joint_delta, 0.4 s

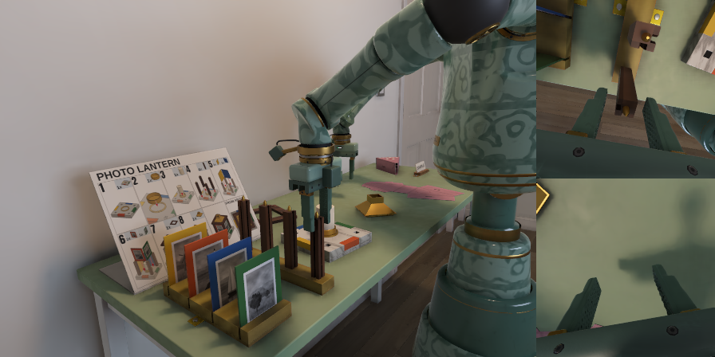R joints 77 56 -113 98 91 -64 -10, 400 -326 86, 1 1 -100, 97 -23 0, 62. L joints 84 58 -111 100 100 -74 36, 421 329 145, 0 -1 -100, -49 -87 1, 44. Torso joints 449. Base. Camera 347 1007 394, 24 -94 -23, -97 -23 -5

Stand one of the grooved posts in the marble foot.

L495497500496495506498500 B500500500
